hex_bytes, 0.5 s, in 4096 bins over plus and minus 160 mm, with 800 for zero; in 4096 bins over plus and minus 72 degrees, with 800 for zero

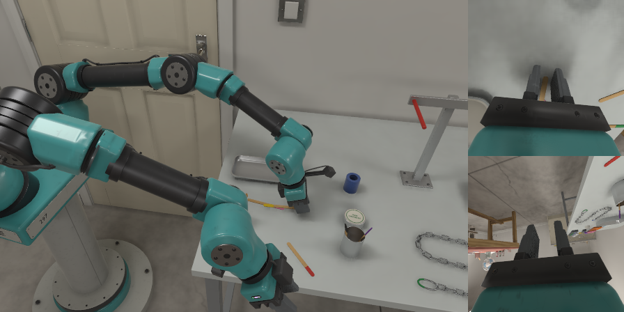R 97 637 336, 57 81 -12, 22 -1 98, 30. L 199 789 699, 35 93 -4, -12 0 -99, 22. Camera 807, 0 65 76, 100 0 0

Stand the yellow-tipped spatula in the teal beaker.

8017FF800800800800AEC800801800800800800FFF
